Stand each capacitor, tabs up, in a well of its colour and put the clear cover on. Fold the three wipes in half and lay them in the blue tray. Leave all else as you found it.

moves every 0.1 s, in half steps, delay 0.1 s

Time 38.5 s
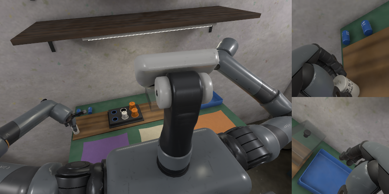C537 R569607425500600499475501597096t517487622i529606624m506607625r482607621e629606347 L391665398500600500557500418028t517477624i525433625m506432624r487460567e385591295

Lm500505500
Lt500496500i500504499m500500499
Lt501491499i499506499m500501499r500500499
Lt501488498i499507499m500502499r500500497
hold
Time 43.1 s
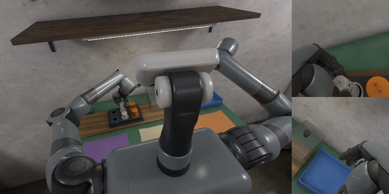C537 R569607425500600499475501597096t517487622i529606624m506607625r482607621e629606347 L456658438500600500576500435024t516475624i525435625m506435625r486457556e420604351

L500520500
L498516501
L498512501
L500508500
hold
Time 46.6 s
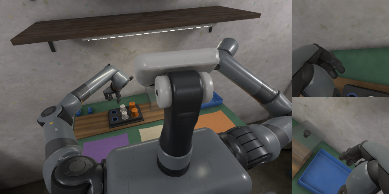C537 R569607425500600499475501597096t517487622i529606624m506607625r482607621e629606347 L443649438501600506587502450047t517485624i526421625m506421625r487460566e415599348

L420506500510468497500t500502500i500498500m500498500
L417506499510468497500
L419508498510470497500t500502500i500498500m500498500
L420506500510470497500
L420504500511468499500t500502500i500498500m500498500
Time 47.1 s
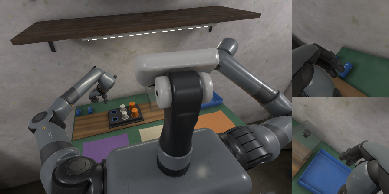C537 R569607425500600499475501597096t517487622i529606624m506607625r482607621e629606347 L421651438501599515597503477052t517487624i527419625m506419625r487460566e409601343

L420506500509468500500
L420506500508470498500t500502500i500498500m500498500
L420506500510470497500
L420506500510468497500t500502500i500498500m500498500
L421510499510470497500
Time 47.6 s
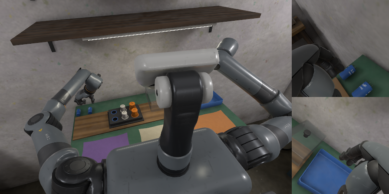C537 R569607425500600499475501597096t517487622i529606624m506607625r482607621e629606347 L398652439497597524600502507057t517490624i527417625m506416625r487460566e407601341

L427512501509474500500
L441524502507482501500
L455534504504490500500
L468538503
L477532503
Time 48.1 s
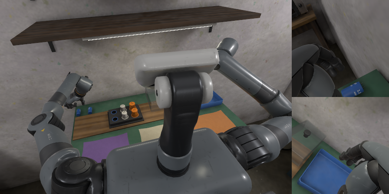C537 R569607425500600499475501597096t517487622i529606624m506607625r482607621e629606347 L382659439493596528597500525059t517491624i527416625m506415625r487460566e408603343

L486522503
L492514502
L496508500
L497502499500498500500
L500500500
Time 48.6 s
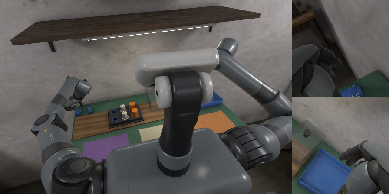C537 R569607425500600499475501597096t517487622i529606624m506607625r482607621e629606347 L379663440493596528597500525059t517491624i527416625m506415625r487460566e410605344

hold
hold
Lt500503500i500497501m500505498
Lt500509500i501490501m500519490
Lt500516499i501484500m500537470
Lt500518498i501484498m500533462
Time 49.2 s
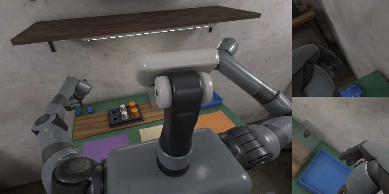C537 R569607425500600499475501597096t517487622i529606624m506607625r482607621e629606347 L379663440493596528597500525061t517497624i528408626m506430618r487460566e410605344

Lt500513498m500518464
hold
hold
Lm500500497
Lt500498500i499507501
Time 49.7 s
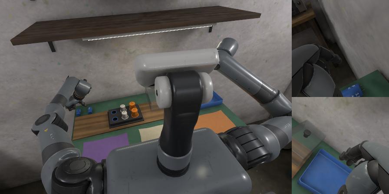C537 R569607425500600499475501597096t517487622i529606624m506607625r482607621e629606347 L379663440493596528597500525070t516512622i529395624m506456576r487460566e410605344

L500504500t501493501i499513501
L499508503t500489502i498515501
L499510503t500486501i499512500
L499512503t500487500i499512500
L501514502t500489500i499511500
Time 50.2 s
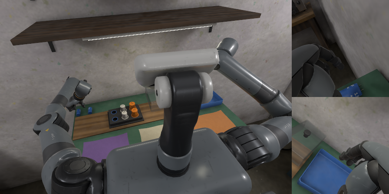C537 R569607425500600499475501597096t517487622i529606624m506607625r482607621e629606347 L378665440493596528597500525045t517496624i527415625m506456575r487460566e411605345

L501514502t500489500i499511500
L499512503t500488500i500505500
L499512503t500500499
L499514503t500498500i499505499m500500499r500500499
L499514503i500502500m500501500r500500501
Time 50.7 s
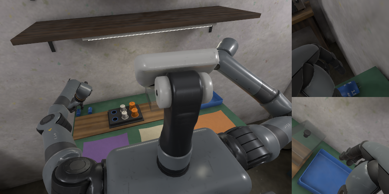C537 R569607425500600499475501597096t517487622i529606624m506607625r482607621e629606347 L378669441493596528597500525030t517487623i526425625m506456575r487460566e413607346

L501514502t500496500r500500501
L499512503t500499500i500500501
L499512503t500495499i499505499m500500499r500500499
L501512502t500497500i500499500m500499500r500500499
L498514501t500498500i500498500
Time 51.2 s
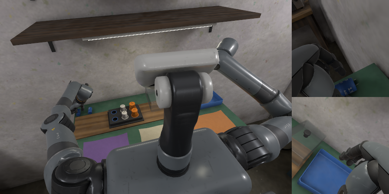C537 R569607425500600499475501597096t517487622i529606624m506607625r482607621e629606347 L378672442493596528597500525023t517482623i526429625m506457575r487460567e415607347

L498514501
L499510503r500500501
L501508502
L501504502
hold
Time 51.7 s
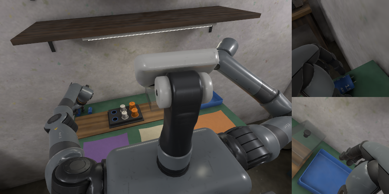C537 R569607425500600499475501597096t517487622i529606624m506607625r482607621e629606347 L378675442493596528597500525024t517481623i526426625m506456575r487460567e417608348

hold
Lt500498500i500503500
Lt500495500i500505500
Li500505500
Lt500496500i500505500
Lt500497500i500505500
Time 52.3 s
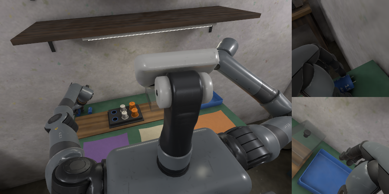C537 R569607425500600499475501597096t517487622i529606624m506607625r482607621e629606347 L378675442493596528597500525017t517477623i526431625m506456575r487460567e417609348

Lt500497500i500506500
Lt500496500i500506500
Lt500501500i500502500
Lt500497499i500504498m500500499r500500499
Lt500492498i499508497m500500497r500500497
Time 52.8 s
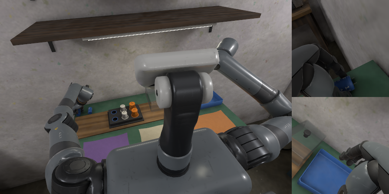C537 R569607425500600499475501597096t517487622i529606624m506607625r482607621e629606347 L378675442493596528597500525014t517476624i525436625m506456575r487460567e417609348

Lt501490498i499508497
Lm500500497r500500497
Li499508498m500500497r500500497
Lm500500497r500500497
Lm500500497r500500497
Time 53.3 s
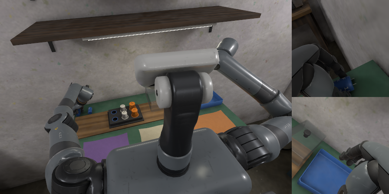C537 R569607425500600499475501597096t517487622i529606624m506607625r482607621e629606347 L378675442493596528597500525011t516474623i525438625m506456570r487460562e417609348

hold
L499492498m500500497r500500497
L499482498
L501468497t503491498m500500497r500499498
L502458495500502500500
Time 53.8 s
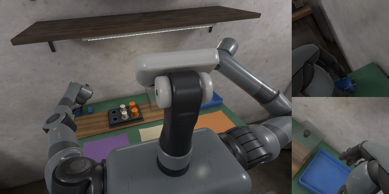C537 R569607425500600499475501597096t517487622i529606624m506607625r482607621e629606347 L378673442493596528597500525011t516474623i525438625m506456566r487460558e416608348

L502458490500508500500m500499498r500499499
L505464487500514500500
L507480479500522500500
L509494473500530500500m500500499r500499499
L508500471500534500500
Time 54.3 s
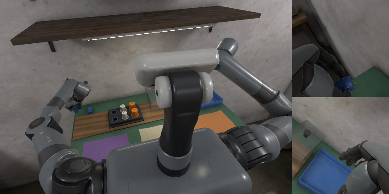C537 R569607425500600499475501597096t517487622i529606624m506607625r482607621e629606347 L380665437497596529600501509012t517474623i525437625m506455564r487458557e403605337

L511500472499534498500
L511500472499534498500
L511500472500534500500
L509500473500534500500
L511498472500534500500
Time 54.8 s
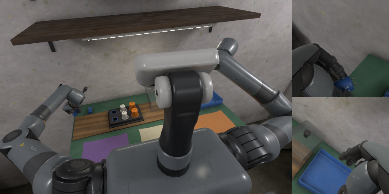C537 R569607425500600499475501597096t517487622i529606624m506607625r482607621e629606347 L383665431505596529598500480012t517474623i525437625m506455563r486458556e395604325

L510498471500534500500
L511500472500534500500
L509500473499534498500
L509500473499532498500
L509500473502532499500
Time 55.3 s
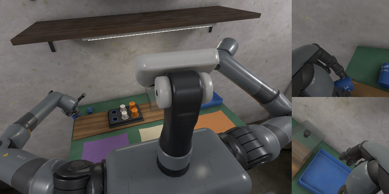C537 R569607425500600499475501597096t517487622i529606624m506607625r482607621e629606347 L386665423514596525587500450012t517474623i525437625m506455563r486458556e389601313

L509500473502532499500
L508500476500532500500
L509500478500530500500
L508500480500526500500
L507500483500520500500
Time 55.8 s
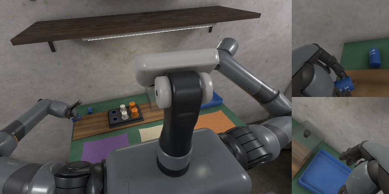C537 R569607425500600499475501597096t517487622i529606624m506607625r482607621e629606347 L389665416521596520569501427012t517474623i525437625m506455563r486458556e386599303

L504502485499516498500
L504504489499512498500
L502506495500506500500
L501510497500504500500
hold
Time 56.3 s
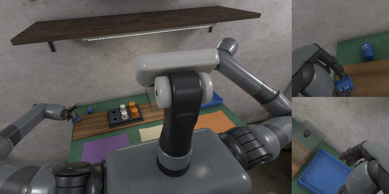C537 R569607425500600499475501597096t517487622i529606624m506607625r482607621e629606347 L390666413523596518560500420012t517474623i525437625m506455563r486458556e385598299

hold
hold
L500502500
L500506500
L500514500
L500518500
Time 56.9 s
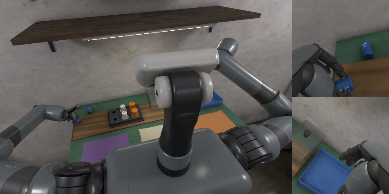C537 R569607425500600499475501597096t517487622i529606624m506607625r482607621e629606347 L390667413524596517559500420012t517474623i525437625m506455563r486458556e385599299

L500518500
L500516500
L502514499
L500512500
L500508500
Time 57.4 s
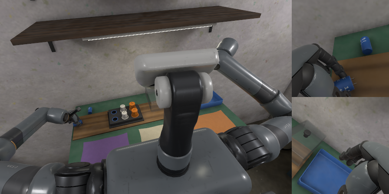C537 R569607425500600499475501597096t517487622i529606624m506607625r482607621e629606347 L390672413524596517559500419012t517474623i525437625m506455563r486458556e386601300

L500504500
L500502500
hold
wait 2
Lt501496499i499504499
Lt500501500i500501500
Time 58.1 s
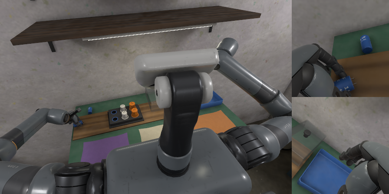C537 R569607425500600499475501597096t517487622i529606624m506607625r482607621e629606347 L390673413524596517559500420012t517474623i525437625m506455563r486458556e386601300

Li500499500
Lt500501500i500498500
Lt500502500i500498500
Lt500503500i500497500
Lt501505500i501493500m500501504r500501504
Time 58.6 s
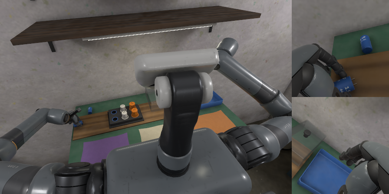C537 R569607425500600499475501597096t517487622i529606624m506607625r482607621e629606347 L390673413524596517559500420016t516477623i525435625m506455563r486458556e386601300

Lt501503500m500502507r500502506
Lt500501500m500501508r500502507
Li500498500m500500506r500501506
Lm500500505r500500504
Lm500500503
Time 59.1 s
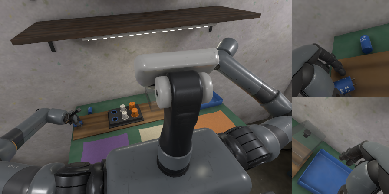C537 R569607425500600499475501597096t517487622i529606624m506607625r482607621e629606347 L390673413524596517559500420021t517480623i526428625m506456572r487460565e386601300

Lr500500501
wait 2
L500500500499500503500
L502500499498498505500
L503500501495498509500
L503500501491498513500
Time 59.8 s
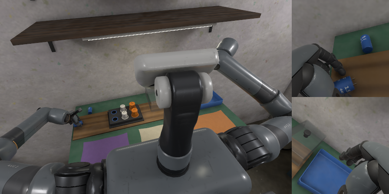C537 R569607425500600499475501597096t517487622i529606624m506607625r482607621e629606347 L390673413521596517560501420022t517480623i526427625m506456574r487460566e386601301

L505498502489498519500
L505498502488498521500
L504498503486496525500
L505498502485496528500
L506498504485496528500
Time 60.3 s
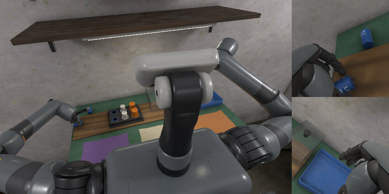C537 R569607425500600499475501597096t517487622i529606624m506607625r482607621e629606347 L390673413502600506562504421022t517480623i526427625m506456574r487460566e387600306

L506498504484496530500
L505500502484496530500
L505500502483496529500
L506500504483496529500
L506500504486496529500
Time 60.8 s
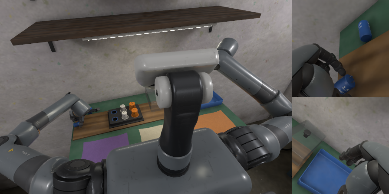C537 R569607425500600499475501597096t517487622i529606624m506607625r482607621e629606347 L391672414472595489563509423022t517480623i526427625m506456574r487460566e391602318

L505502502486496529500
L506502504485496528500
L506500504485496528500
L504500503486496525500
L504502503489498519500
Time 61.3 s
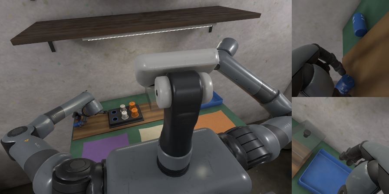C537 R569607425500600499475501597096t517487622i529606624m506607625r482607621e629606347 L391672414451584476562514423022t517480623i526427625m506456574r487460566e396603327

L503502501492498515500e517496525
L502500499495498512500
L500500500496500506500e511492517
L500502500497500504500e504490507
hold
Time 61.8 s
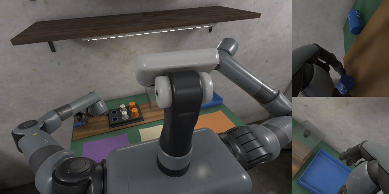C537 R569607425500600499475501597096t517487622i529606624m506607625r482607621e629606347 L391672414443577471562517423022t517480623i526427625m506456574r487460566e400602333

hold
hold
Lt500496501i499506500
hold
Lt500495500i499506500
Lt500494500i499506500
